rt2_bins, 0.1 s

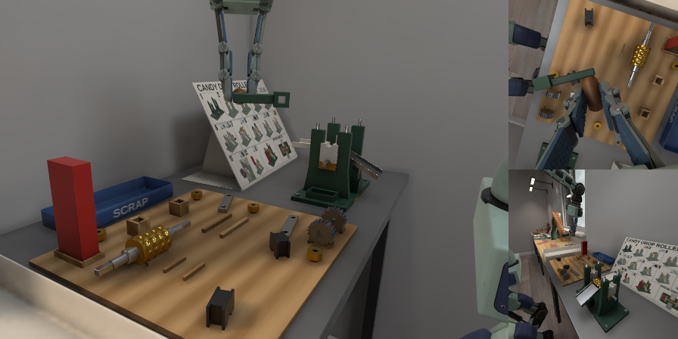R 446 69 278, -11 18 -98, 84 55 0, 21. Base. Camera 150 548 312, 47 -84 -28, -87 -49 3

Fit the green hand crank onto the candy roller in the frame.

0 129 109 129 128 128 124 233 128 128 128
